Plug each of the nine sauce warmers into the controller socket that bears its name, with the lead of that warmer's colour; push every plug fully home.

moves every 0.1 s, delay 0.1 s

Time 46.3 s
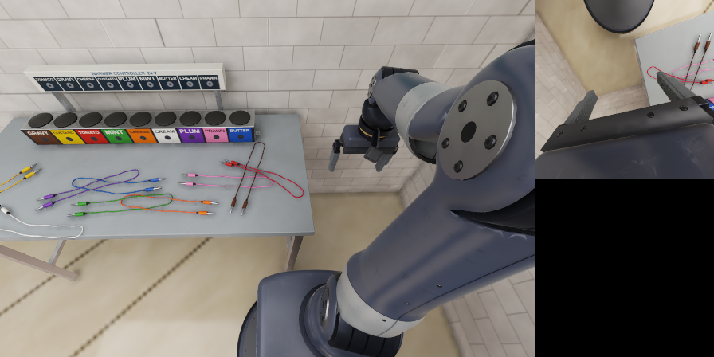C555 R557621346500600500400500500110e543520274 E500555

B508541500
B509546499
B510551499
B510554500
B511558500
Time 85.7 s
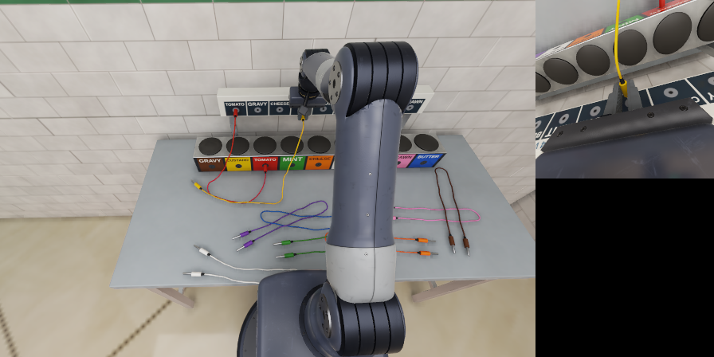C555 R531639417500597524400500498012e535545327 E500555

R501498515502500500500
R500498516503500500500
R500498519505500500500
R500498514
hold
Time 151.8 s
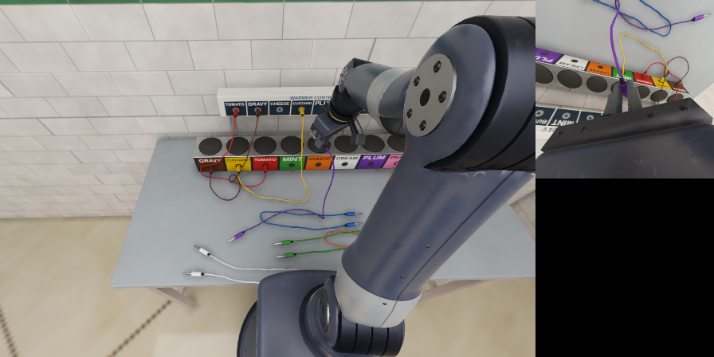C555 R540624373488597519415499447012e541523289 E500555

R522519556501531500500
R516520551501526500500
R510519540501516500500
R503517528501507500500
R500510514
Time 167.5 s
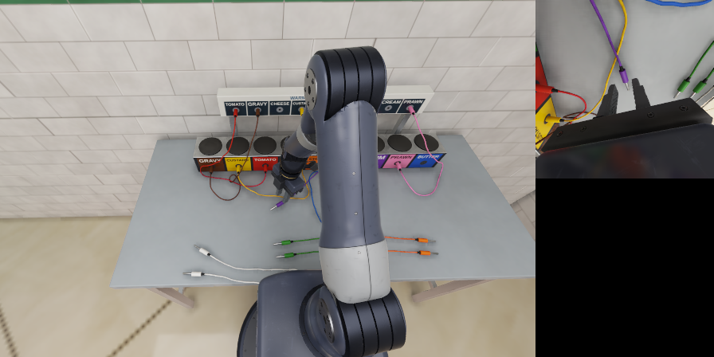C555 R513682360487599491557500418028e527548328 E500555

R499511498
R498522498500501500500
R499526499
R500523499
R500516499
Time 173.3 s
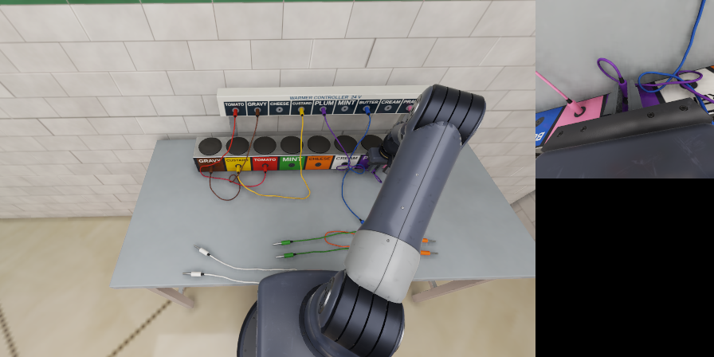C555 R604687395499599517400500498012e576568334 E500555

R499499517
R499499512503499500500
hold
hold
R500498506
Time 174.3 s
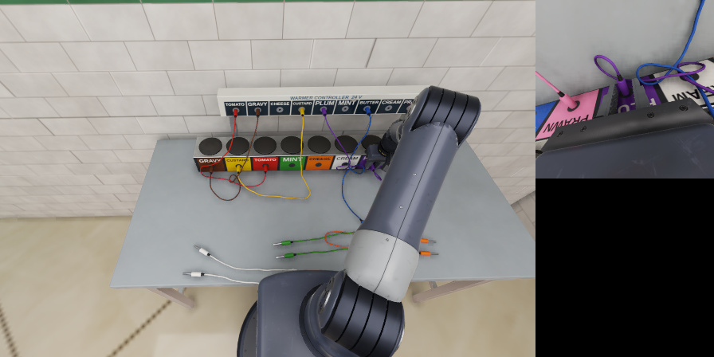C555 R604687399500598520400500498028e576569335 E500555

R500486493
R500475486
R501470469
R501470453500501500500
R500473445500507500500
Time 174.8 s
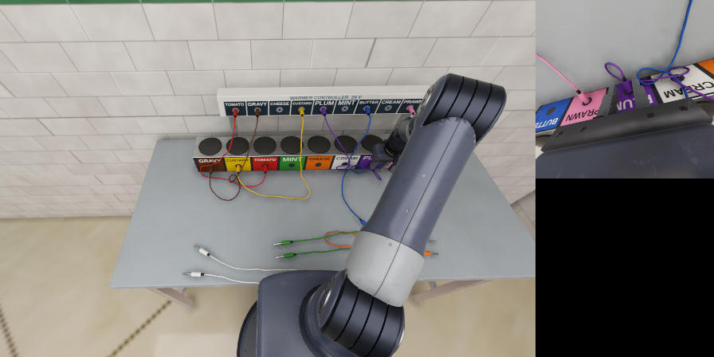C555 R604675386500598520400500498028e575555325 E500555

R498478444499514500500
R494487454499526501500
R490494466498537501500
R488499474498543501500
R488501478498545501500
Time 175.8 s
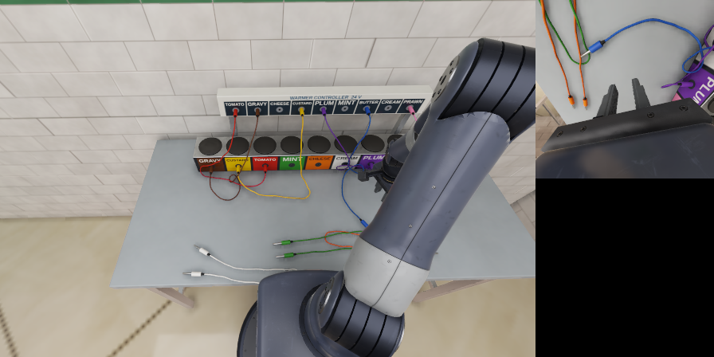C555 R594670354516599505472500596028e565539313 E500555

R488508481500547501500
R489511483500547501500
R489514484500547501500
R490516485500545501500
R491516487500543500500
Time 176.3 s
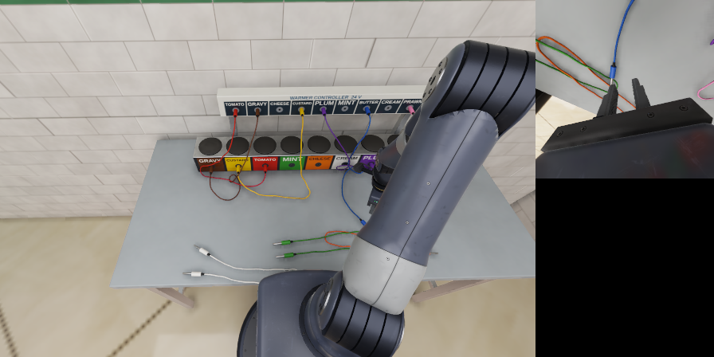C555 R588676345513599491556500583028e564541316 E500555

R493514490500535500500
R495510493500525500500
R497504496500513500500
hold
hold
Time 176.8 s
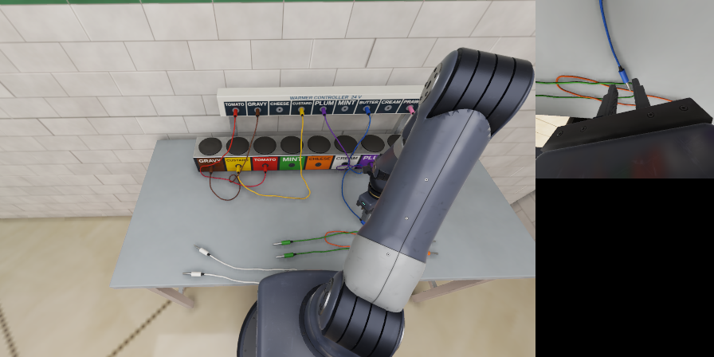C555 R585681341507599486588500548028e566545320 E500555

hold
R500512498500499500500
R500524497500498500500
R500527497
R500523498
R500516499
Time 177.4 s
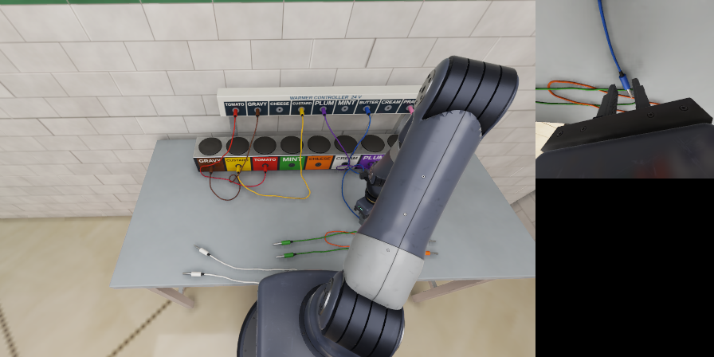C555 R585689340507599486587501550028e569551325 E500555

R500509499
hold
R500502499501500500472
hold
hold
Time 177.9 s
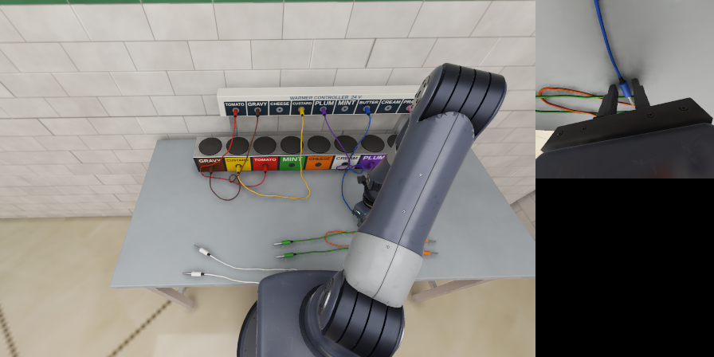C555 R585694340507599487587500550024e570554328 E500555

hold
hold
hold
R502487500499499499500
R502471500499496499500
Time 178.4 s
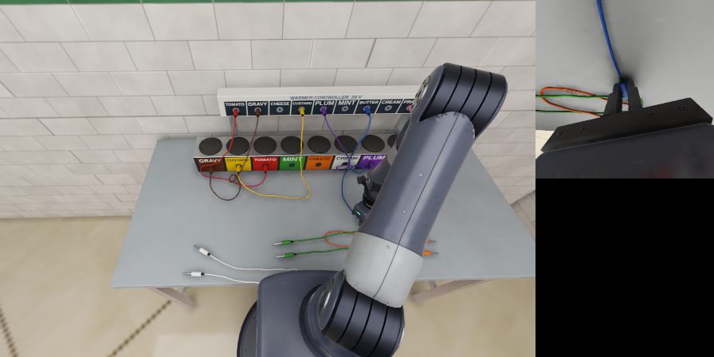C555 R585692340508599487586500550012e570552326 E500555

R503460501500485500500
R508455503500472500500
R520452507500462500500
R531452511499457501500
R539460515498455501500
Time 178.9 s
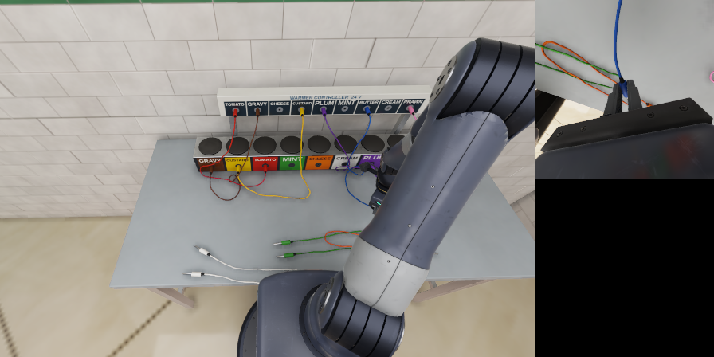C555 R594668343513599492548500588012e565537310 E500555

R545469518499454500500
R549481520499453499500
R553491521499453499500
R555501522498453499500
R556507523498453499500
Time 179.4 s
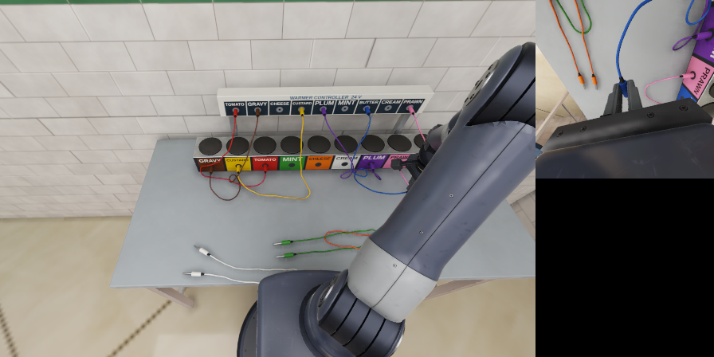C555 R618659353515599502473503596012e571538307 E500555

R557512525499453498500
R555515525500453498500
R551518529500453498500
R545521532500454498500
R535525536500458499500
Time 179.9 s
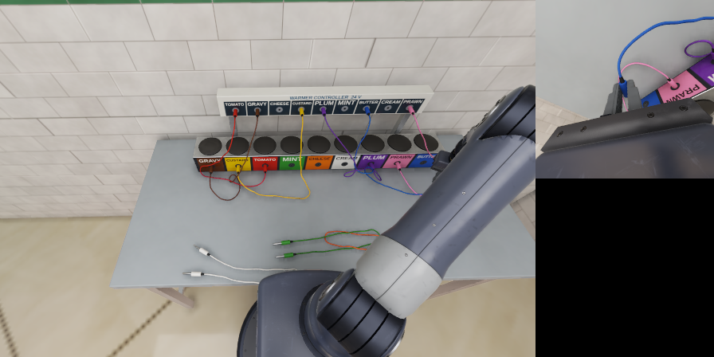C555 R647667368511599512409505541012e590555314 E500555

R526528537500464499500
R513525532501479499500
R504519525501491499500
R500510515
R499503505500499500500
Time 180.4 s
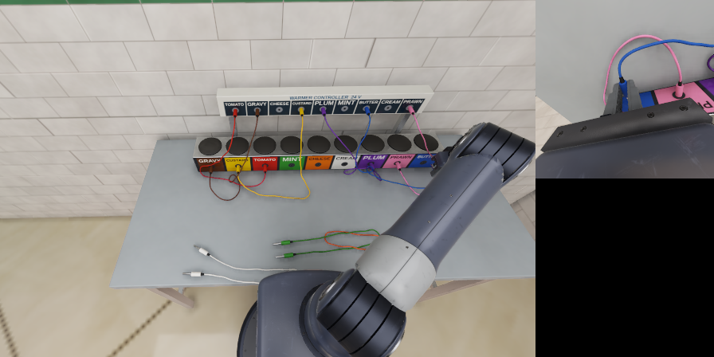C555 R657680384506599516400506498012e600580323 E500555

hold
hold
hold
hold
R498498499
hold
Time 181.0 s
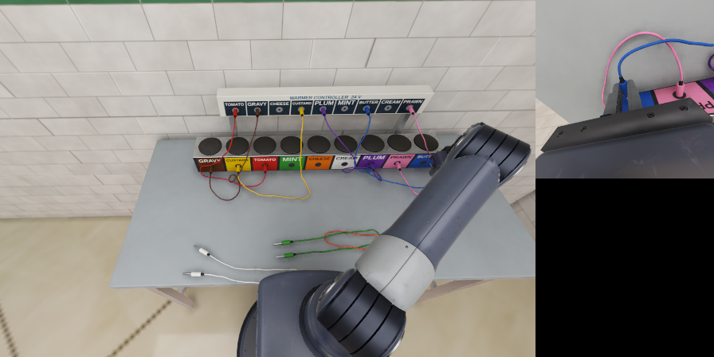C555 R657680385505599516400506497012e600581324 E500555

hold
hold
R500506501500500497500
R500512503500500494500
R500513504500501493500
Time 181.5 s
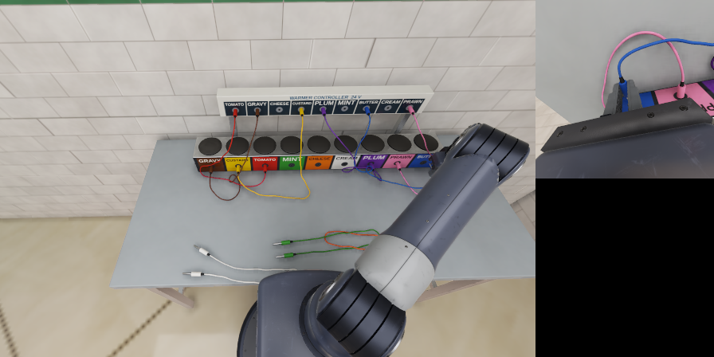C555 R657682385508598516400509497012e600581324 E500555

R501511504500501494500
R501509504500500495500
R500506505500500496500
R499502507
R499500509500500499500
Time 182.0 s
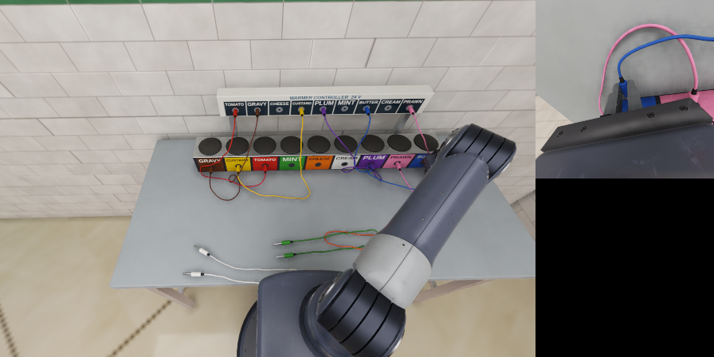C555 R657687388517597515402518498012e598584327 E500555

R499499511
R499499511
R500499512501500500500
R499499512502500500500
R499499514502499500500
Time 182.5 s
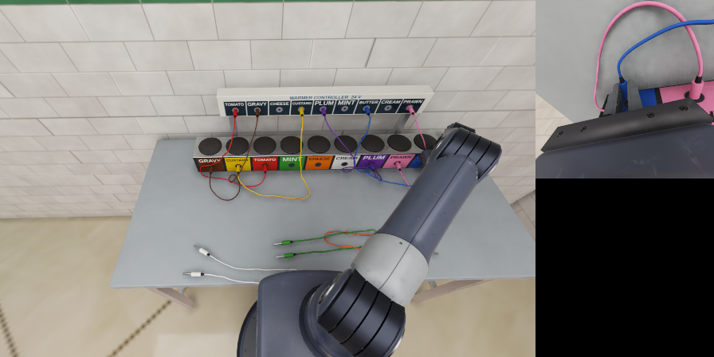C555 R657687394518597516402518498012e597589330 E500555

R499498516502499499500
R499498517503499499500
R499498520505499500500
R499499517
hold
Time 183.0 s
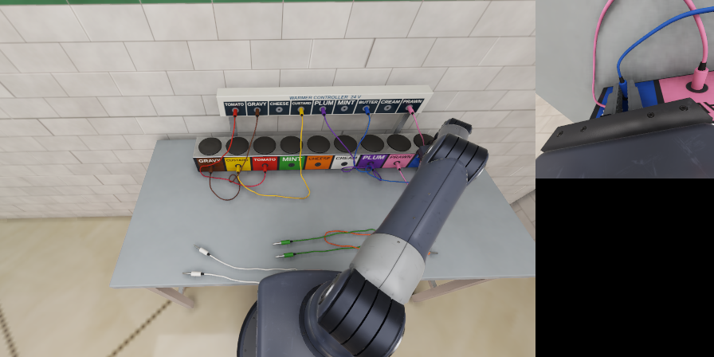C555 R657687400517597517402518497012e597595333 E500555

hold
R499499507
R499499503504500499516
R499499502
hold
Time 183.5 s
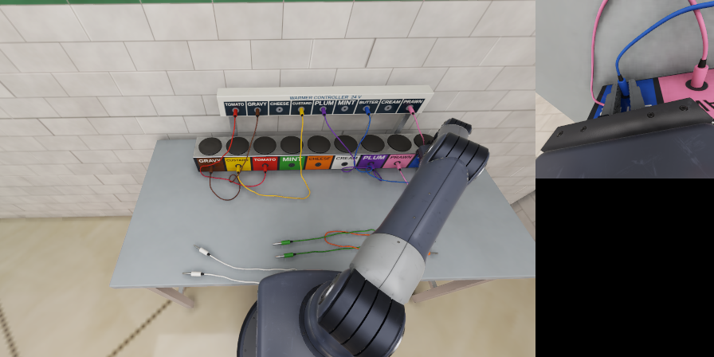C555 R657687400518597518402519498027e596593332 E500555

hold
R499496497
R497486493
R495474485501500501500
R495469467501500502500
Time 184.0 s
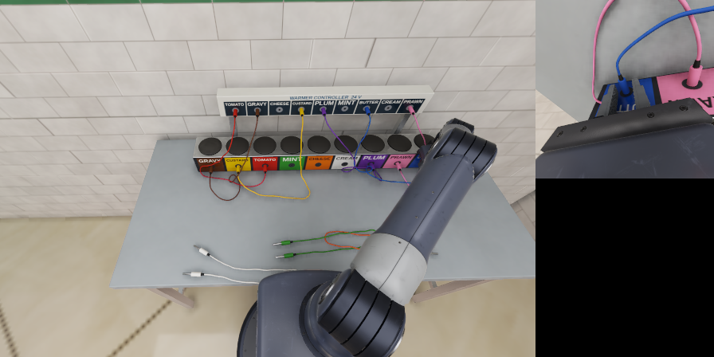C555 R656682397517596520402518498028e596585329 E500555

R494470450500501503500
R492474440500505504500
R488479437500512504500
R482487435501525505500
R477495436502537505500
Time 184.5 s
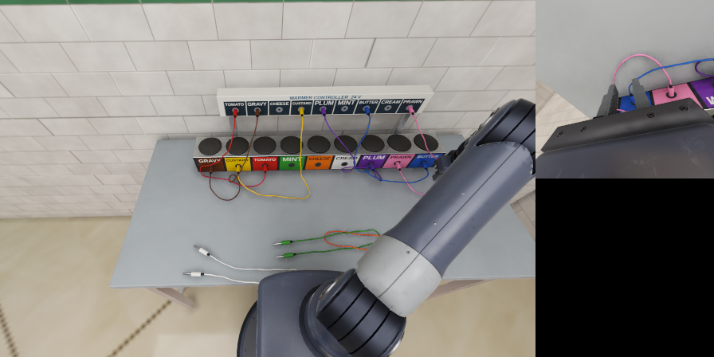C555 R650670366515597519402511518028e593557313 E500555

R474500437502543505500
R473502439503546505500
R474506441504547504500
R474511442503547503500
R476517445502545501500
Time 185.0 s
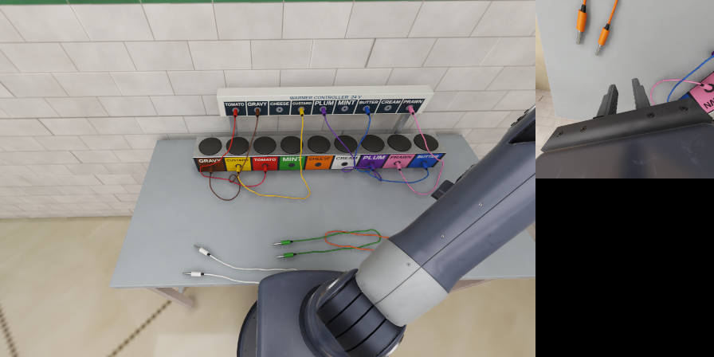C555 R638671337520597512442502582028e588545302 E500555

R479521451501542500500
R483520461501535500500
R487517472501526500500
R493511483500516500500
R498504494
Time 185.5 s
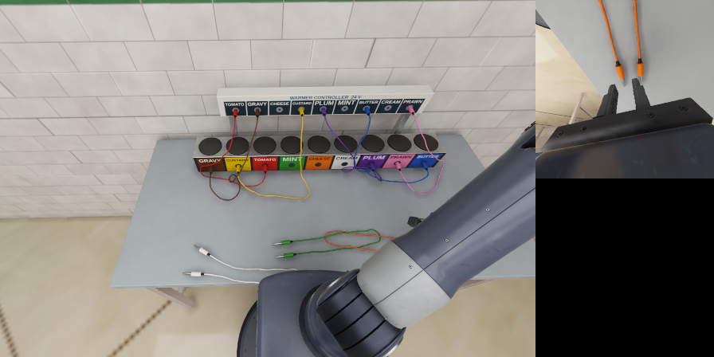C555 R628681315523597500502499600028e590544299 E500555

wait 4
R500500500
hold
R500500500
hold
hold
R498512500500502501500
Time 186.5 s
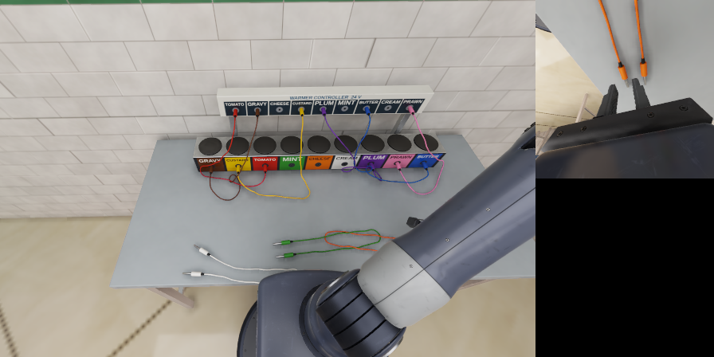C555 R628682315523597499504500600028e590545299 E500555

R497523500500503501500
R497526499
R498522499
R499516499
R500508500
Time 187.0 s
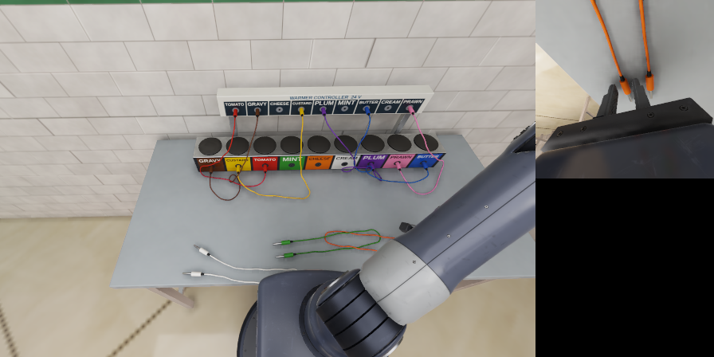C555 R627693315522598499507500600028e596553304 E500555

R500503500
hold
hold
R500502500500501500472
hold
R500502500500500500500
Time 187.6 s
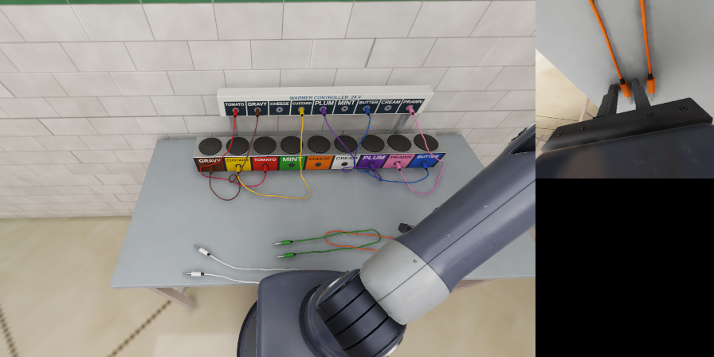C555 R627694315522597498507500600024e597554305 E500555

hold
hold
hold
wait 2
R500488499
R500472499
